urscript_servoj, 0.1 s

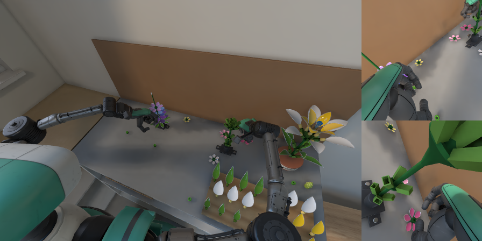R joints 96 78 -87 77 103 -50 -37, 587 -505 81, 8 -14 -99, 89 46 0, 11, tips 18 28 106, 18 65 108, 7 43 74, -10 40 66, -22 39 60. L joints 105 32 -88 101 81 -54 46, 529 -62 151, -17 -26 -95, -85 53 1, 11, tips 18 -28 107, 18 -66 108, 7 -43 74, -10 -40 66, -21 -40 59. Torso joints 172. Base. Camera 101 -352 761, 61 20 -76, 19 -98 -10
servoj([1.6739, 1.3700, -1.5106, 1.3490, 1.7914, -0.8791, -0.6499]) # right
rq_move(226) # right
set_thumb([0.018, 0.028, 0.106]) # right
set_index([0.018, 0.065, 0.108]) # right
set_middle([0.007, 0.043, 0.074]) # right
set_ring([-0.010, 0.040, 0.066]) # right
set_little([-0.022, 0.039, 0.060]) # right
servoj([1.8296, 0.5572, -1.5325, 1.7572, 1.4162, -0.9478, 0.8061]) # left
rq_move(225) # left
set_thumb([0.018, -0.028, 0.107]) # left
set_index([0.018, -0.066, 0.108]) # left
set_middle([0.007, -0.043, 0.074]) # left
set_ring([-0.010, -0.040, 0.066]) # left
set_little([-0.021, -0.040, 0.059]) # left
set_torso([0.172])
set_base([0.000, 0.000, 0.0000])

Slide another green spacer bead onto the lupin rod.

servoj([1.6257, 1.3626, -1.5643, 1.3019, 1.8821, -0.7932, -0.7727]) # right
servoj([1.8031, 0.4955, -1.5508, 1.8182, 1.3626, -0.9308, 0.8424]) # left
set_thumb([0.017, -0.028, 0.107]) # left
set_index([0.017, -0.065, 0.108]) # left
set_base([0.000, 0.000, 0.0002])
